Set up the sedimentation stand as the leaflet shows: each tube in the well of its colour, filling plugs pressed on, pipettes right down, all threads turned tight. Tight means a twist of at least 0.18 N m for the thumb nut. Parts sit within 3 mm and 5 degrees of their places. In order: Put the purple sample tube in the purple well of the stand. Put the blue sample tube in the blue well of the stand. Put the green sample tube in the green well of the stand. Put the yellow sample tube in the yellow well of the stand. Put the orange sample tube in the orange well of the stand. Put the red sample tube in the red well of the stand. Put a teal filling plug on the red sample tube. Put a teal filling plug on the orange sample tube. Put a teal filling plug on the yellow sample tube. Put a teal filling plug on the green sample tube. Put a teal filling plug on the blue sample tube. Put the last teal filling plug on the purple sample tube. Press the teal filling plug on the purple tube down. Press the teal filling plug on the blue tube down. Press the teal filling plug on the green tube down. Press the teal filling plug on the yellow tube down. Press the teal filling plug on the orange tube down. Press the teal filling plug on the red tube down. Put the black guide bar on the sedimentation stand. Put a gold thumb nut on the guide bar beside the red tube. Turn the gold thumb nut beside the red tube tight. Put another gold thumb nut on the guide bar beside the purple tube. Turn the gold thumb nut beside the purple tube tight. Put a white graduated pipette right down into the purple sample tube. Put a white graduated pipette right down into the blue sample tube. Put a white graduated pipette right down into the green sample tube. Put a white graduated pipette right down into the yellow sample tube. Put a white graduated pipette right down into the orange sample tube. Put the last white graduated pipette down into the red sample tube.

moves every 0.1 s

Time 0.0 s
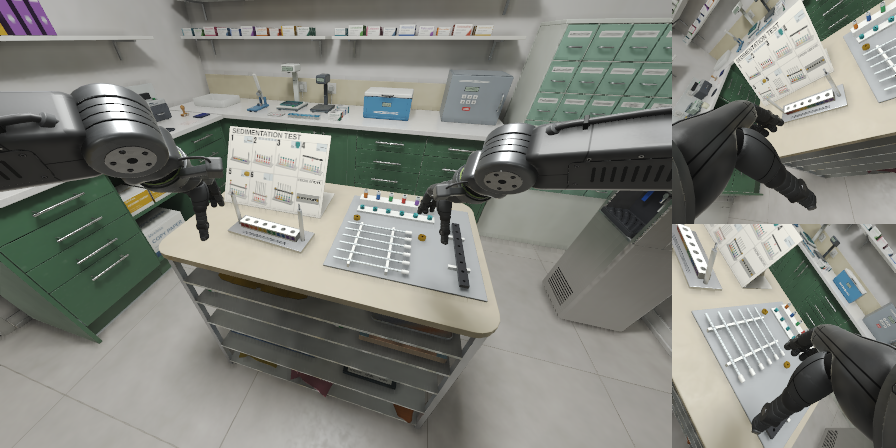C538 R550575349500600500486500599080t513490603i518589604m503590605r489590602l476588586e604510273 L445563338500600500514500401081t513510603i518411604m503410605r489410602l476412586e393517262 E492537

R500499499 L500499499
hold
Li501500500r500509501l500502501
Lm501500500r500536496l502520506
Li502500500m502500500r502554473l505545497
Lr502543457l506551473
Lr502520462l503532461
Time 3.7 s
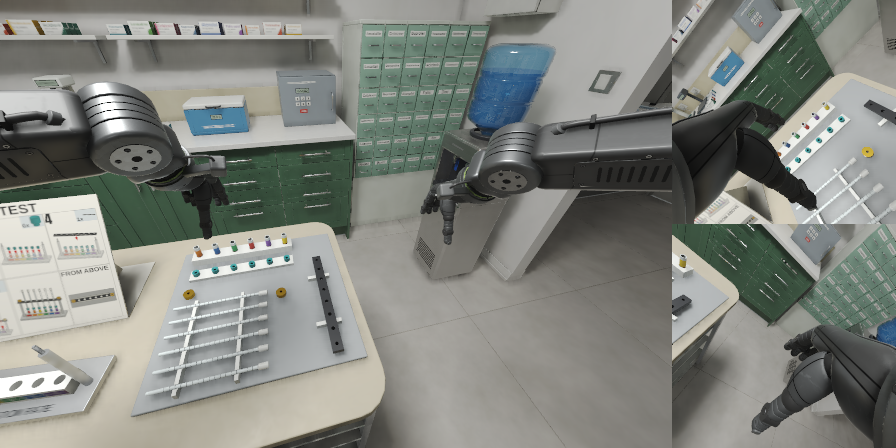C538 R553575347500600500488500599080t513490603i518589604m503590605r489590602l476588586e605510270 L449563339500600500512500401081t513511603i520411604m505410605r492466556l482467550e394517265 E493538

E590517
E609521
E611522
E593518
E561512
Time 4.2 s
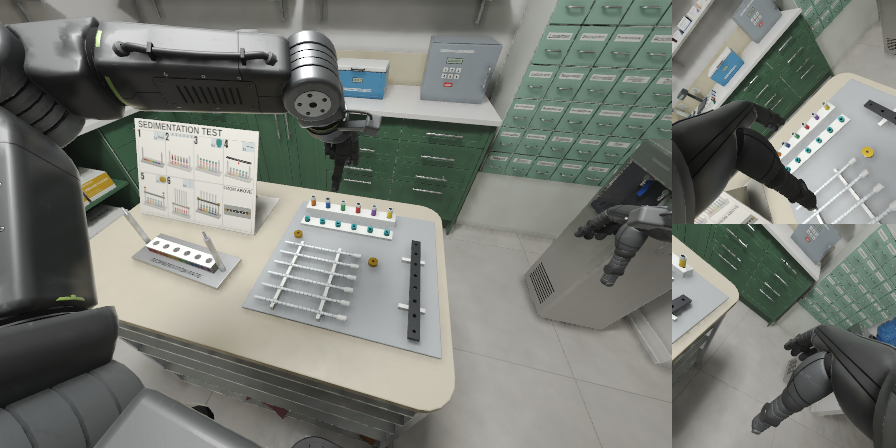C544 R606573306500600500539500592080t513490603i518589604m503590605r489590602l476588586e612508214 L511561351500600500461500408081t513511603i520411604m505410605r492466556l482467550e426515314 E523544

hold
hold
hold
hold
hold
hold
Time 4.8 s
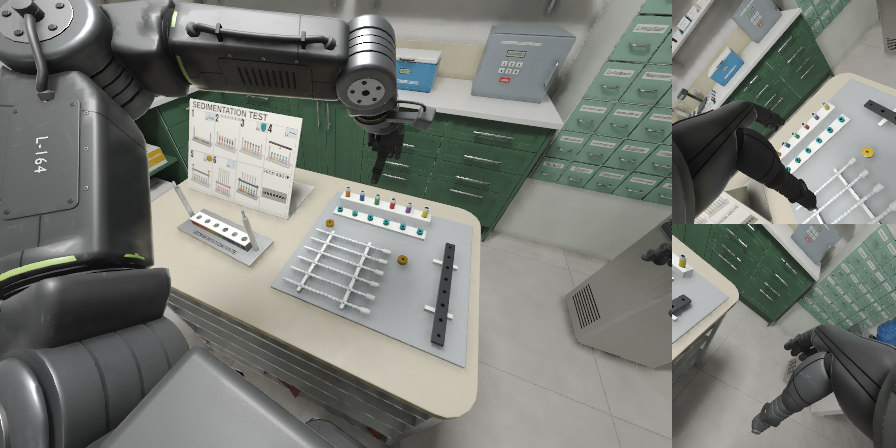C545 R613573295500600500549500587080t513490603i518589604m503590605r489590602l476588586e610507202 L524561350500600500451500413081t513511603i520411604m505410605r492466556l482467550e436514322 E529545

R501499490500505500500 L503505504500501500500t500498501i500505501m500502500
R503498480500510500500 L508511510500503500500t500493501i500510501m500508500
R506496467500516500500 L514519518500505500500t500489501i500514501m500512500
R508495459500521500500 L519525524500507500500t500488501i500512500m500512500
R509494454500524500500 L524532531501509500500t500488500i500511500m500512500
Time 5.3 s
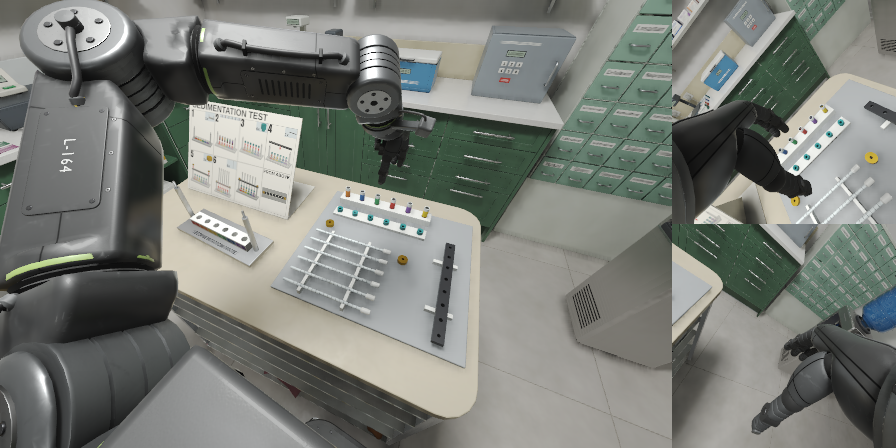C545 R616572285500600500564500577080t513490603i518589604m503590605r489590602l476588586e609508195 L529567356499600499446499416060t513498605i520427606m505424605r492466556l482467550e440517325 E529545

R509495452500525500500 L528537536501510499500t500488500i500511500m500512500e529520516
R508495456500523500500 L530540539501510499500t500489500i500511500m500512500
R507496461499520500500 L531542540501511499500t500489500i500511500m500512500
R505497469499515500500 L531542541501511499500t500490500i500506500m500505500
R503497477499512500500 L531543541501511499500t500495500i500504500m500505500
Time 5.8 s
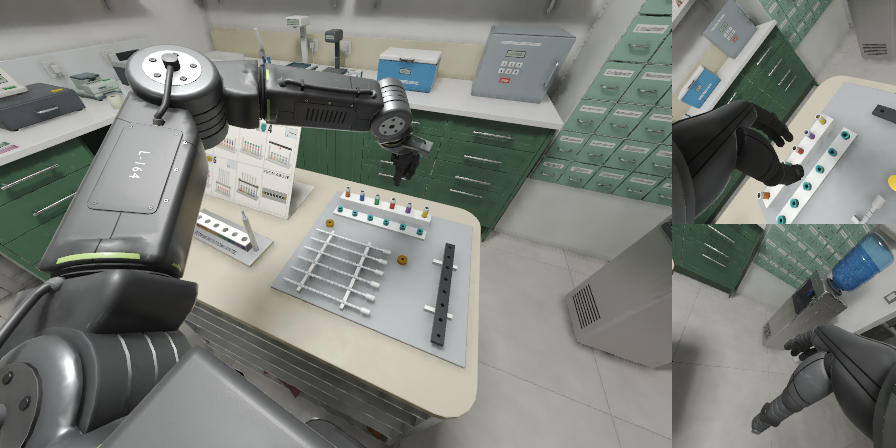C545 R619570270500600501582500557080t513490603i518589604m503590605r489590602l476588586e607510182 L541583372499600499434499425029t513482605i520442606m505439605r492466556l482467550e452526331 E529545

R501498485 L531543541501511499500t500496500m500504500
L531543541501511499500t500498499i500503499m500502499
L529542538502510499500t501490498i500505499m500505499r500500498l500500498
L526541534502509499500t500499500i500499500m500501500r500500499l500501500
L520539527502507499500r500500501
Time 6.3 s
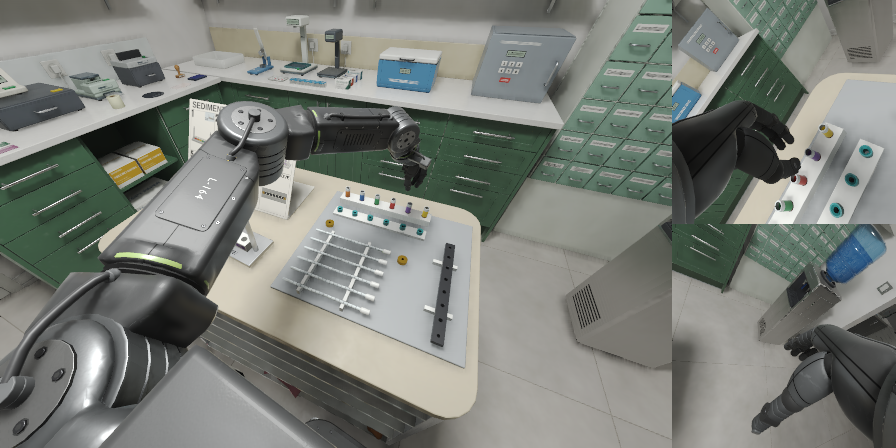C545 R619570267500600500585500553080t513490603i518589604m503590605r489590602l476588586e606511179 L553599387499600499424499435019t513476604i520445605m505444605r492466555l482467550e470543334 E529545

R499499499 L514535519501505499500r500500501l500500501
L507528511i500499500
Re500499502 L502521505e513514497
L500512501
L499505500
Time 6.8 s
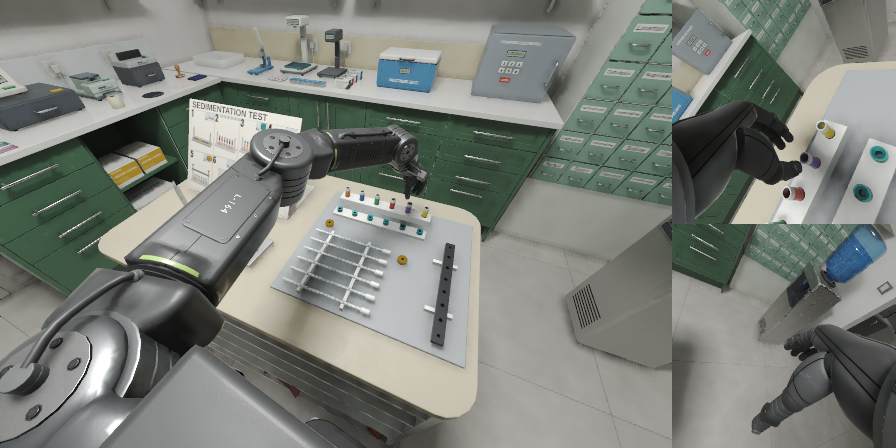C545 R619570267500600500585500553080t513490603i518589604m503590605r489590602l476588586e606510179 L556609391500600500422500437023t513479605i520443605m505443605r492466556l482467550e478552333 E529545

hold
hold
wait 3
R498498498 L498499498
hold
hold
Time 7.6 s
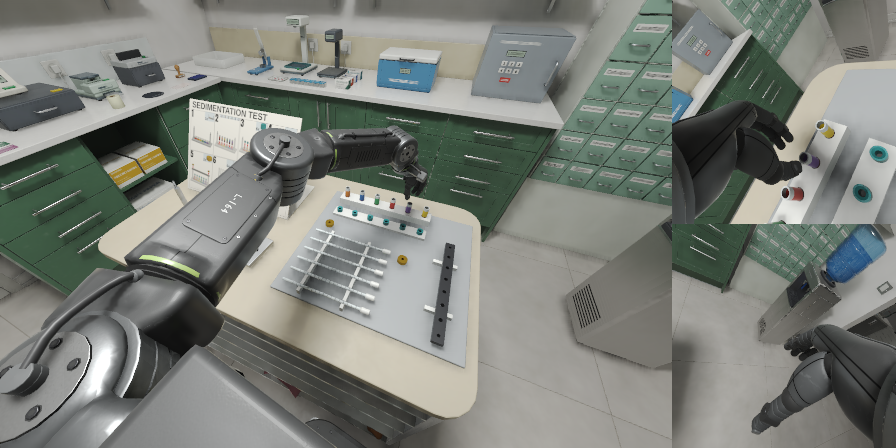C545 R619570267500600500585500553080t513490603i518589604m503590605r489590602l476588586e606510179 L556609391500600500422500437023t513479605i520443605m505443605r492466556l482467550e478552333 E529545

hold
L498499499
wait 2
L498508499
L498517498
L498525498
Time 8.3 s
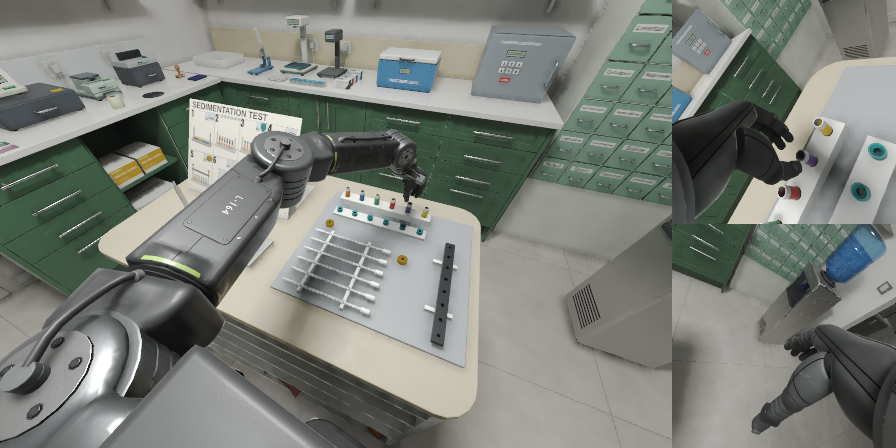C545 R619570267500600500585500553080t513490603i518589604m503590605r489590602l476588586e606510179 L555612391500600500422500437023t513479605i520443605m505443605r492466556l482467550e478553333 E529545

L498527499
L498522499
L499516499
L499509499
hold
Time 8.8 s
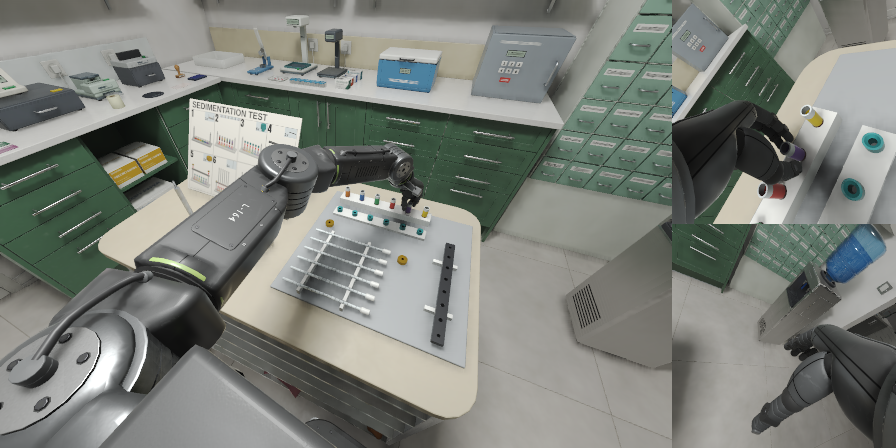C545 R619570267500600500585500553080t513490603i518589604m503590605r489590602l476588586e606510179 L555620391500600500422500437023t513479605i520443605m505443605r492466556l482467550e479558332 E529545

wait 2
L498499499
hold
Lt500497500i500503500m500502500
Lt500494500i500505500m500505500
hold
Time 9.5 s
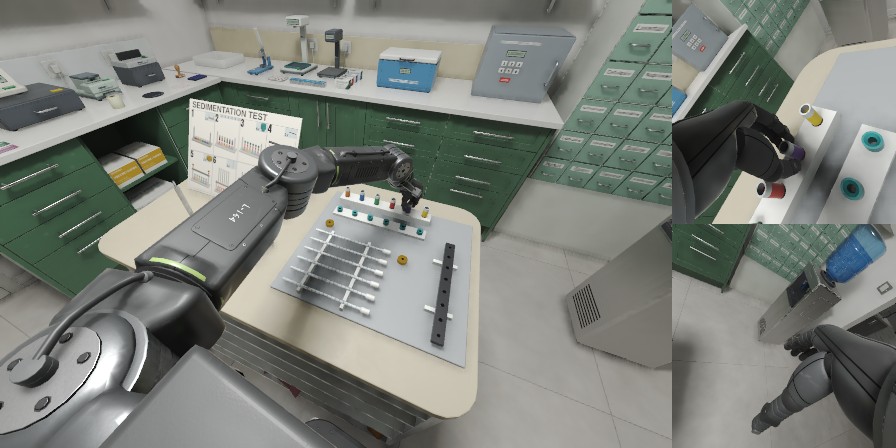C545 R619570267500600500585500553080t513490603i518589604m503590605r489590602l476588586e606510179 L555620391500600500422500437016t513475605i520446605m505446605r492466556l482467550e479558332 E529545

Lt500495500i500505500m500505500
Li500501500m500501500
Lt500493498i500503499m500503499r500500499l500500499
Lt501489496i499505498m500504498r500500497l500500498
Li499506498l501500498
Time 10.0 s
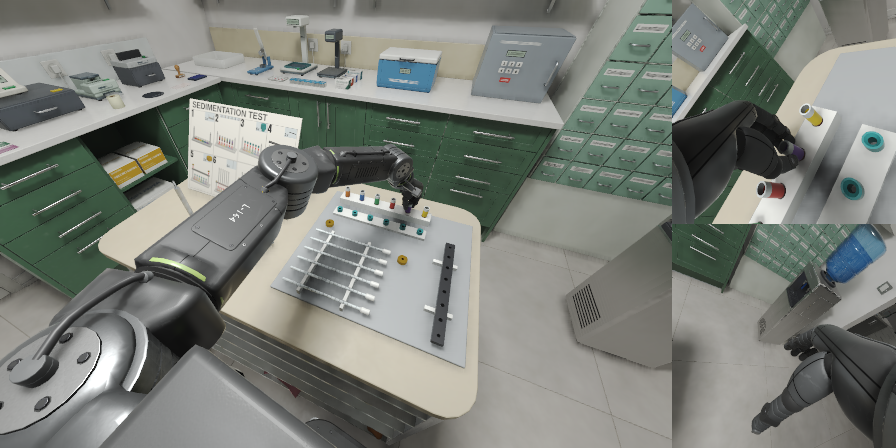C545 R619570267500600500585500553080t513490603i518589604m503590605r489590602l476588586e606510179 L555620391500600500422500437008t512470604i520448605m505450604r492466554l482467549e479558332 E529545

L499498499t502490497i499508498m500505498l501500498
L499491499t501495498i499507498m500502499r500500498l501500498
L498482499r500500498
L497470498r500500498l500500498
L492461497501499500500i499505499m500501500r500500498l500500498e487475504
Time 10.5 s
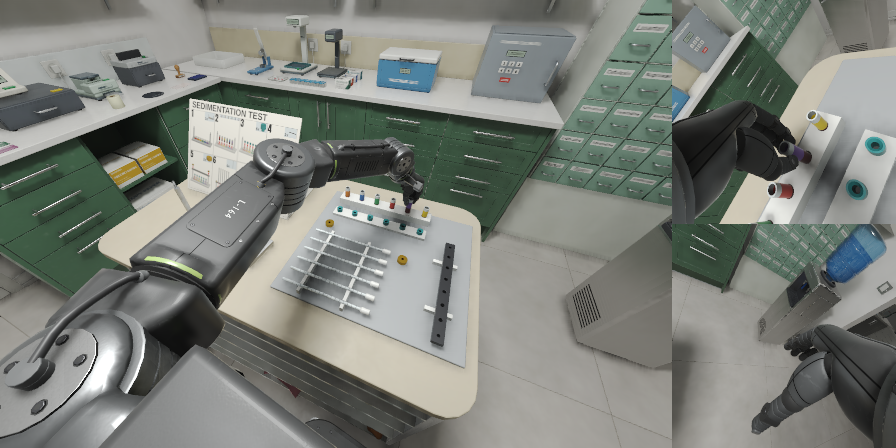C545 R619570267500600500585500553080t513490603i518589604m503590605r489590602l476588586e606510179 L555614391500600500422500437009t512471604i520449605m505451604r492466551l482467546e478556333 E529545

L479455494501496499500e469465506
L462455490501493498500t502492498r500500498l500499498e450458506
L445464485501489498500t502491498i499506498m500502499r500499498
L433475482502487498500t502490498i498507498m500503499
L427484480502486497500t502490497i498508497l500499499
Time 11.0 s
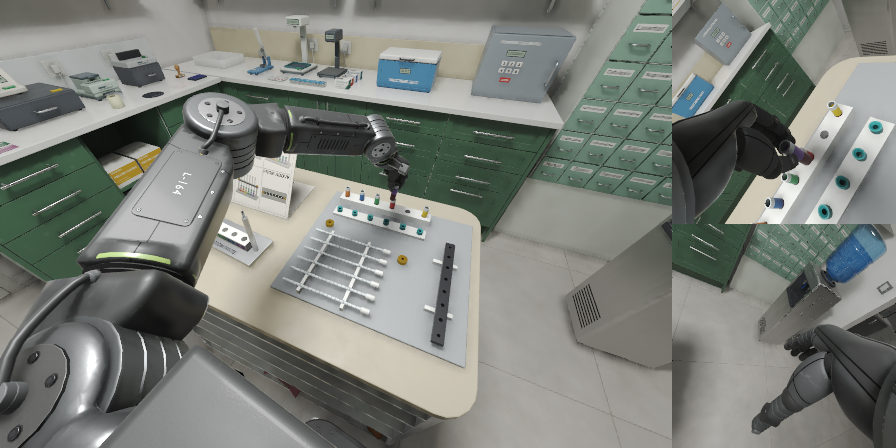C545 R619570267500600500585500553080t513490603i518589604m503590605r489590602l476588586e606510179 L538599387502600504431504428008t513470604i520448606m505451604r492466548l482466544e459540335 E529545

L425487479502485497500r500499499
L425489479502485497500
L425489479502485498500t502491497e427495479
L425489479502485498500e428505475
L425489479502484498500t502490497r499499499e430514471
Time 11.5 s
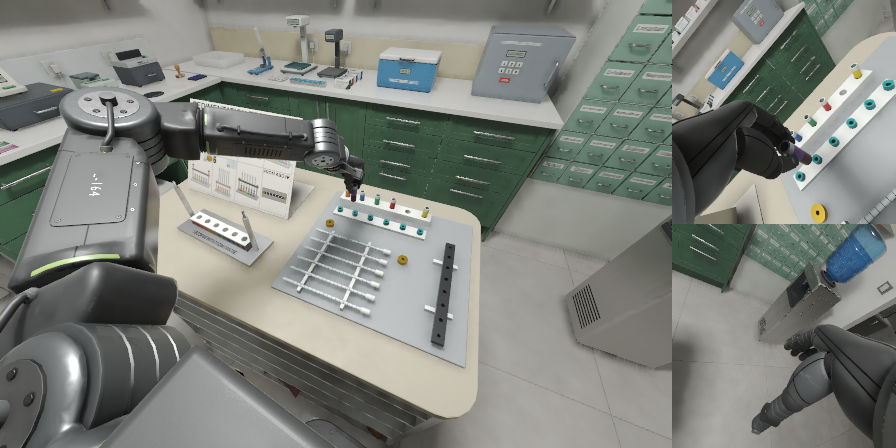C545 R619570267500600500585500553080t513490603i518589604m503590605r489590602l476588586e606510179 L509595379505599509447510416008t513471604i520448605m505452604r492465547l482465543e428536329 E529545

L425489479502484498500
L425489480502484499500
L425489480502484499500
L426490480502484500500
L426491480502484500500
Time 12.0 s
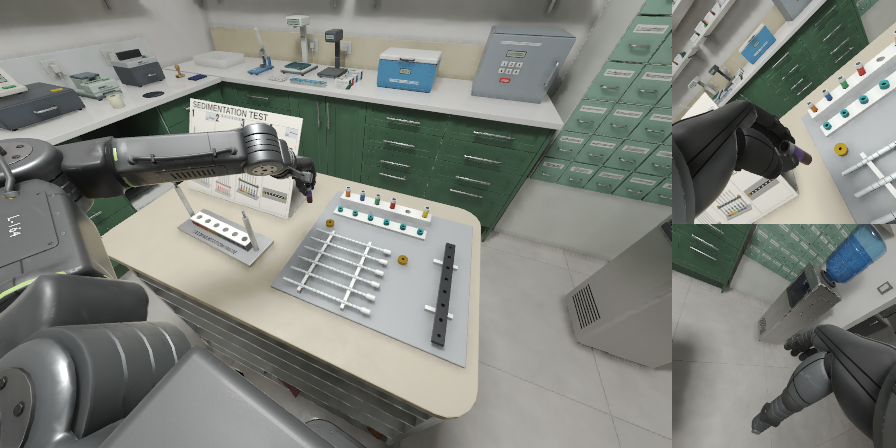C545 R619570267500600500585500553080t513490603i518589604m503590605r489590602l476588586e606510179 L480591372506599513467515407008t513471604i520448605m505452604r491464547l482465543e403546313 E529545

L426493480501485500500
L425494480500485501500
L425496480498486501500
L426500481495488502500
L429508482493490502500
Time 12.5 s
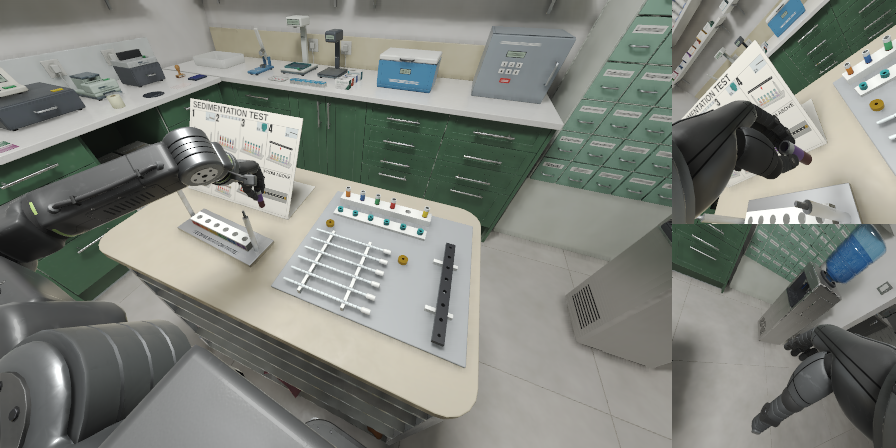C545 R619570267500600500585500553080t513490603i518589604m503590605r489590602l476588586e606510180 L451589365503599513485513402008t513471604i520448605m505452604r491464547l482465543e388560292 E529545

L443525486491493502500e486514460
L460542490491495502500
L478549494492497502500
L489547497494499502500
L496538498495500501500
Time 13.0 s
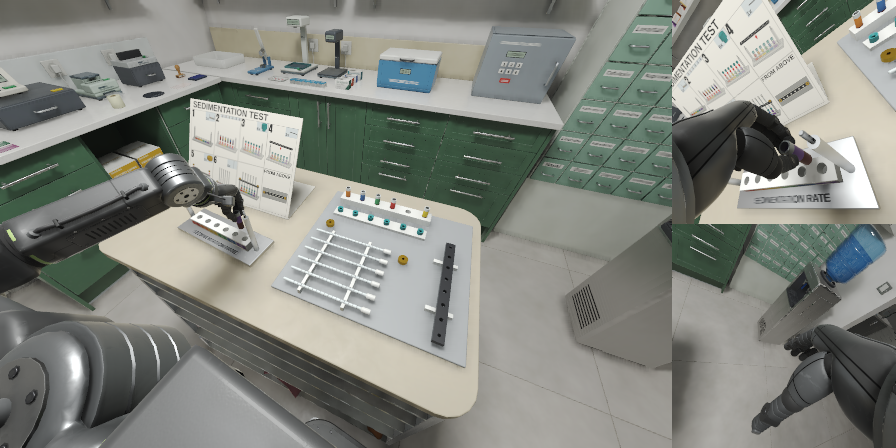C545 R619570267500600500585500553080t513490603i518589604m503590605r489590602l476588586e606510180 L438605362500600502490503401008t513471604i520448605m505452604r491464547l482465543e384563281 E529545

L498528499
L499516499
Lt501494498i499506498m499500500
L500502499
hold
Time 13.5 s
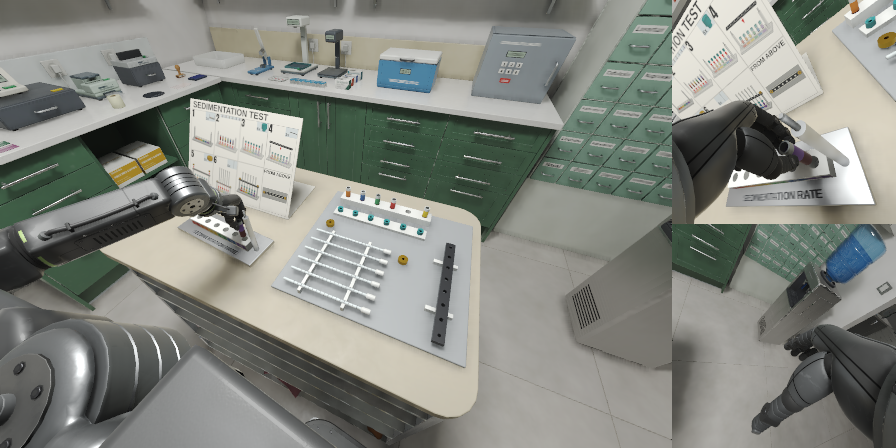C545 R619570267500600500585500553080t513490603i518589604m503590605r489590602l476588586e606510180 L437610362500600500490500401009t513471604i520448605m505451605r491464547l482465543e384563282 E529545

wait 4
L501499499
hold
hold
hold
L500501496501500500500
L500503494502500499500
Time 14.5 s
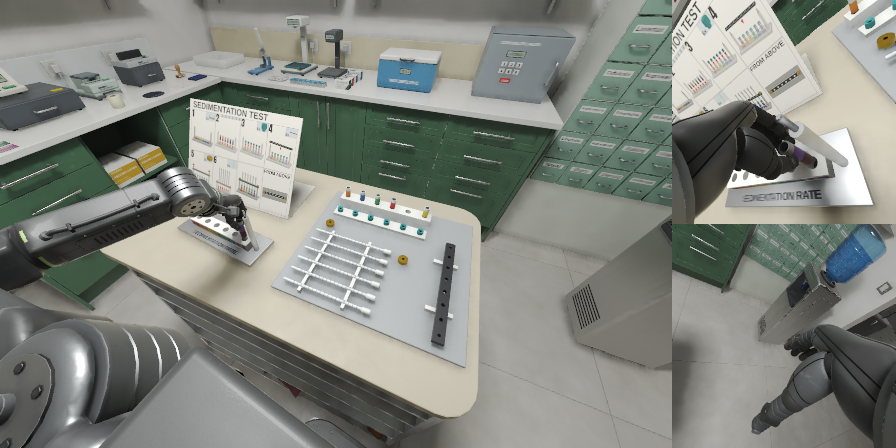C545 R619570267500600500585500553080t513490603i518589604m503590605r489590602l476588586e606510180 L438611361500600501490501401009t513471604i520448605m504451605r491464547l482465543e384563282 E529545

L500506494
L500508496502500499500
L500511498
L500513499e500504499
L500514499
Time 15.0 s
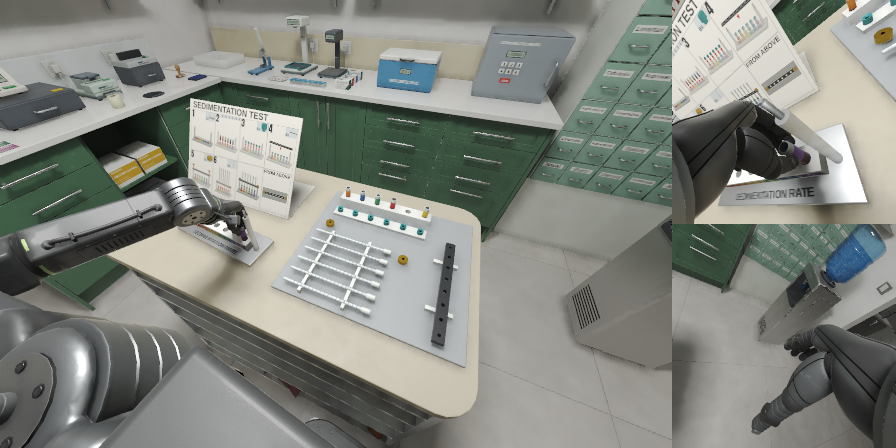C545 R619570267500600500585500553080t513490603i518589604m503590605r489590602l476588586e606510180 L438615361501600503490503401009t512471604i520448605m504451605r491464547l482465543e384563281 E529545

L500513499
L500509499
L500505499t502493498i499507498m501501499
hold
Lt502492498
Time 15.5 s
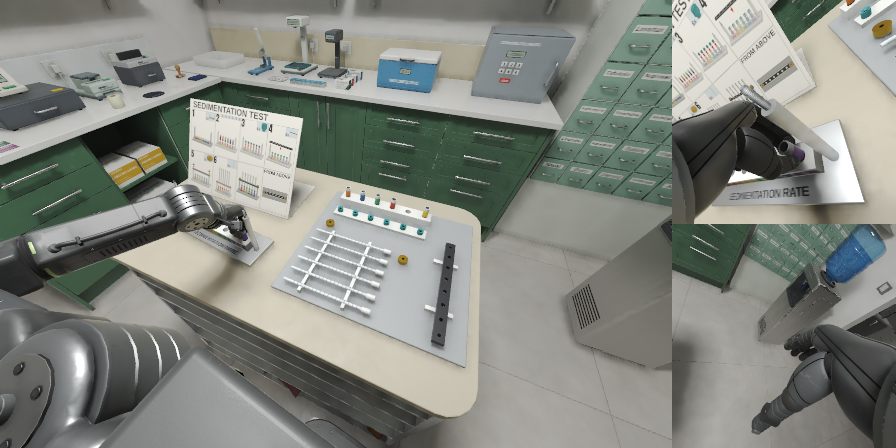C545 R619570267500600500585500553080t513490603i518589604m503590605r489590602l476588586e606510180 L438618361501600503490503401009t513471604i520449605m505451604r491464547l482465543e384564281 E529545

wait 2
Lt501496499i499504499m500501500
Lt500501500i500501500m500501500
Li500499500m500499500
Lt500502500i500498500m500498500
Lt500502500i500497500m500497500
Lt500503500i500497500m500496500
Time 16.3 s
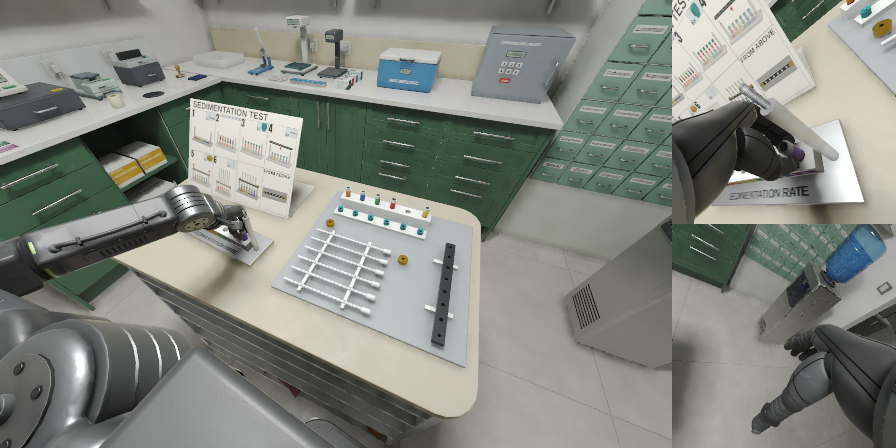C545 R619570267500600500585500553080t513490603i518589604m503590605r489590602l476588586e606510180 L438618361501600503490503401013t512473604i520446606m505449604r491464547l482465543e384564281 E529545

Lt500504500i500497500m500495501r500500502l500500501
Lt500504500m500495501r500501503l500502505
Lr500502506l500501503
hold
Lr500500503l501501502
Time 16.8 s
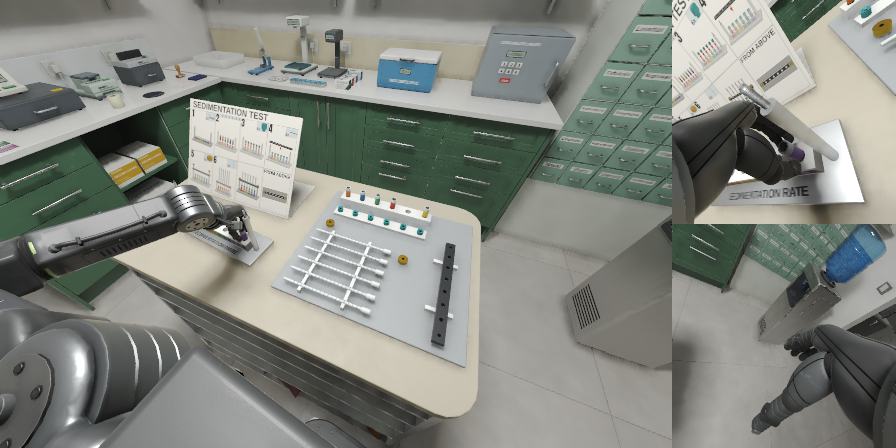C545 R619570267500600500585500553080t513490603i518589604m503590605r489590602l476588586e606510180 L438618361501600503490503401022t512478604i520443606m506443605r491466552l481466546e384564281 E529545

Lr500500502l501501503
L499496499l501501503
L499489499r500500502
L500479499501500500500
L500468498502500500500
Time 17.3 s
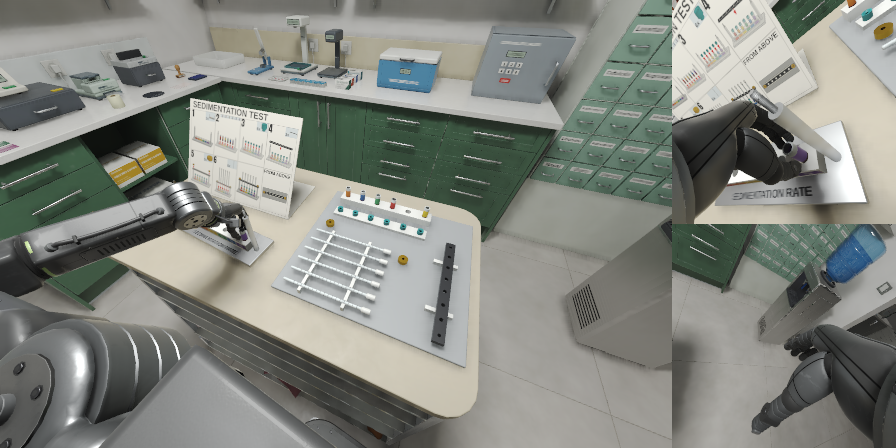C545 R619570267500600500585500553080t513490603i518589604m503590605r489590602l476588586e606510180 L438615361501600503490503401022t512478604i520443606m506443605r491466555l482468550e384564280 E529545

L501456498504500500500
L501444499505500500500e498503494
L508440503506501500500e502500506
L520442509506503499500e505495519
L536455517507505499500
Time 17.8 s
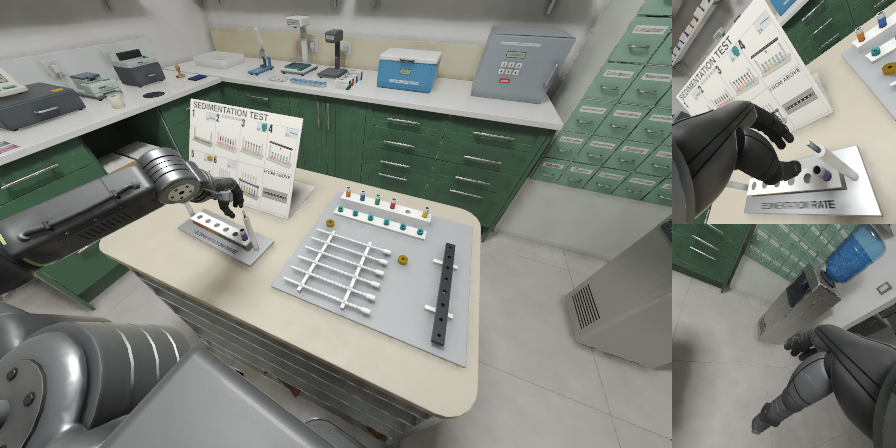C545 R619570267500600500585500553080t513490603i518589604m503590605r489590602l476588586e607510180 L440595362502600509489510401022t512478604i520443606m506443605r491466555l482468550e384564281 E529545

L550472525506508499500
L559489531506509499500
L564499533504511499500
L566506534503512499500
L566509533501513500500
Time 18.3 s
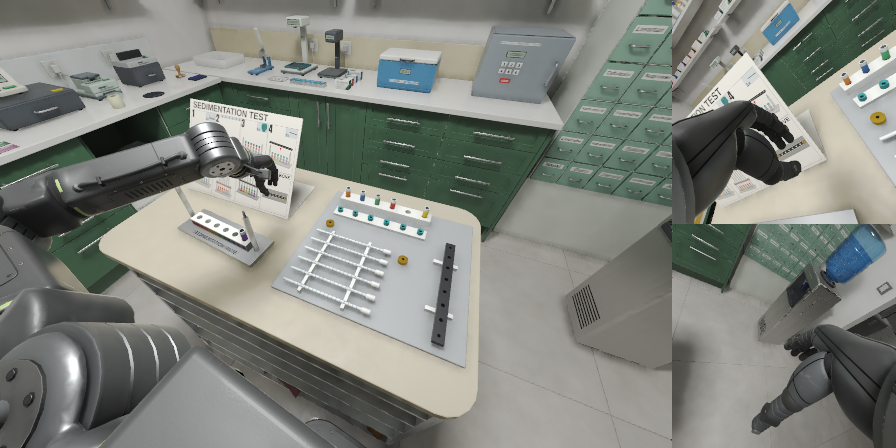C545 R619570267500600500585500553080t513490603i518589604m503590605r489590602l476588586e606510180 L462589374504599515477516404022t512478604i520443606m506443605r491466555l482468550e393554301 E529545

L565511534500513500500
L566512534499514501500
L566513534498514501500e555480547
L566514534497514501500e561482544
L565514535496513502500
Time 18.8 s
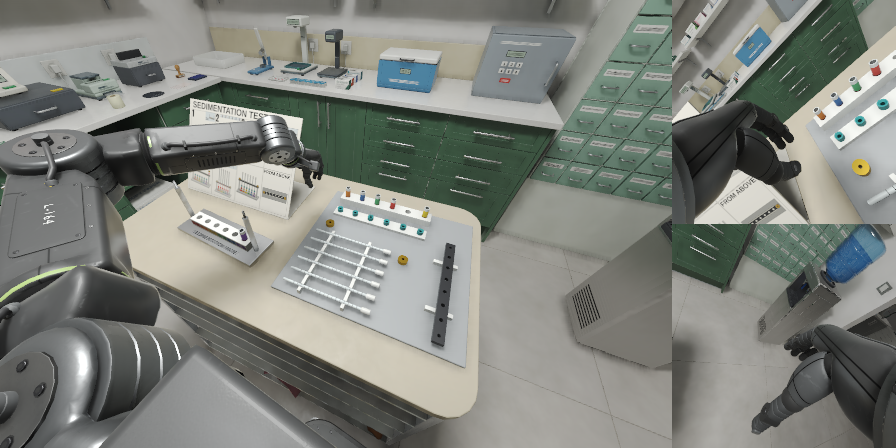C545 R619570267500600500585500553080t513490603i518589604m503590605r489590602l476588586e606510179 L488594388505599511459512410022t512478604i520443606m506443605r491466555l482468550e413545321 E529545

L565514535495513503500
L565516535495513503500
L564519535495513503500
L557527531495512503500
L546538524497510502500
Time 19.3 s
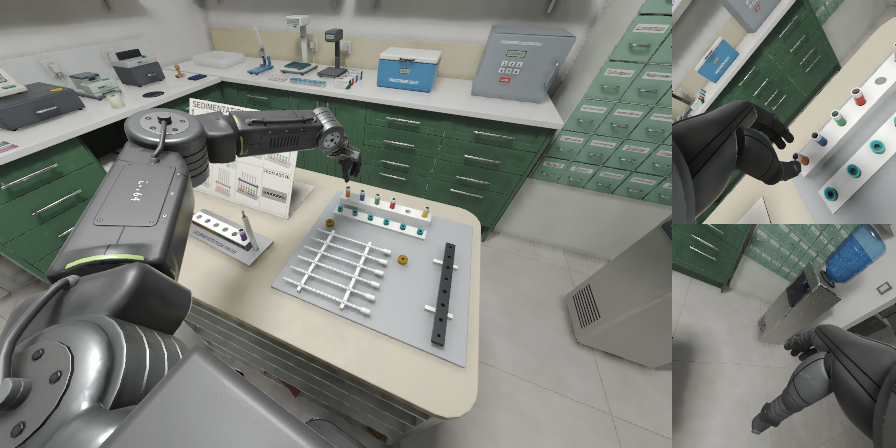C545 R619569267500600500585500553080t513490603i518589604m503590605r489590602l476588586e606510179 L513601402501600502443502418022t512478604i520443606m506443605r491466555l482468550e442545334 E529545

L531545515498507501500
L516546508e532528503
L505540503e519521501
L500531501
L499520500
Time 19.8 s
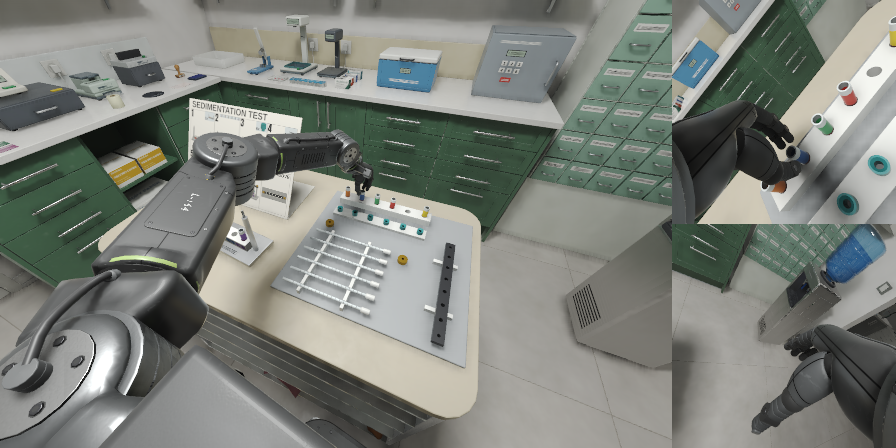C545 R619569267500600500585500553080t513490603i518589604m503590605r489590602l476588586e606510179 L522617405500600499438500421022t512478604i520443606m506443605r491466555l482468550e456555336 E529545

hold
hold
L499501499
hold
hold
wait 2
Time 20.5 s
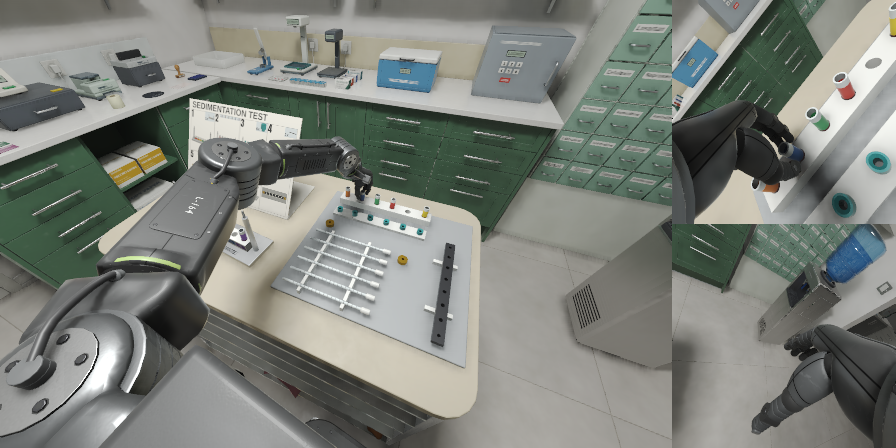C545 R619570267500600500585500553080t513490603i518589604m503590605r489590602l476588586e606510179 L521620406500600500438500421022t512478604i520443606m506443605r491466555l482468550e456556336 E529545

hold
L498499499
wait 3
Lt500497500i500504500m500503500
Lt500495500i500506500m500505500
Li500506500m500505500
